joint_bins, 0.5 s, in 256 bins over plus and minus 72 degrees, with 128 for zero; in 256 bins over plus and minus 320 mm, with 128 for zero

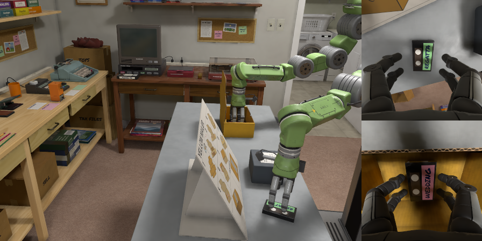R joints -20 30 35 30 39 -116 -37, 610 -5 915, 0 0 -100, -9 100 0, 68, tips 19 -42 147, 18 42 146, -18 42 146, -18 -42 147. L joints 45 41 33 17 37 -111 62, 500 615 943, 0 -1 -100, -33 -94 1, 82, tips 19 49 146, 18 -49 146, -18 -50 146, -18 49 146. Torso joints 776. Base. Camera 710 1405 1522, 12 -91 -40, -99 -13 1

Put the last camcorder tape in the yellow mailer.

128 126 134 128 131 122 131 147 128 128 128 128 128 128 128 128 128 128 128 128 128 126 131 128 128 126 129 167 128 128 128 128 128 128 128 128 128 128 128 128 128 128 128 128
